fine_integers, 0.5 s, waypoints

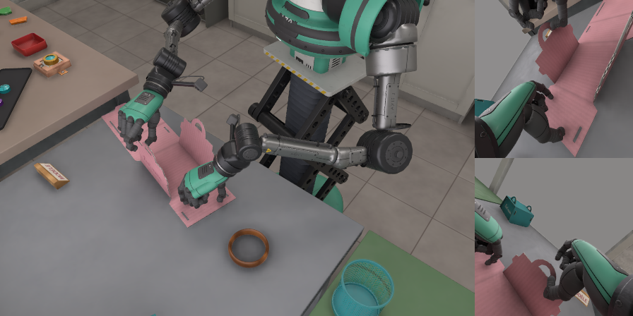R 564 17 113, 42 23 -88, 78 41 47, 22, tips 16 21 107, 17 73 108, 6 44 75, -10 40 66, -21 39 59. L 490 160 14, 0 1 -100, -87 49 0, 43, tips 12 -7 123, 15 -88 123, 6 -43 74, -10 -40 67, -21 -39 59. Base. Camera 754 658 762, -40 -55 -73, -80 60 0
56428,1669,11345,14585,24229,6173,2215,1622,2094,10695,1681,7260,10794,600,4359,7450,-1034,4019,6564,-2109,3931,5921,49001,16040,1437,-15801,27134,79,4333,1164,-746,12263,1470,-8822,12291,602,-4336,7412,-990,-3989,6656,-2105,-3856,5929,0,0,0

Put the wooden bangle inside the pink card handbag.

56100,381,11378,14617,24242,6124,2247,1619,2101,10693,1633,7299,10803,599,4360,7488,-1040,4018,6555,-2136,3955,5903,48978,17296,3988,-15382,27221,-183,6101,1459,402,12448,1542,-10603,12365,604,-4335,7402,-1073,-4006,6609,-2066,-3856,5923,3,6,1
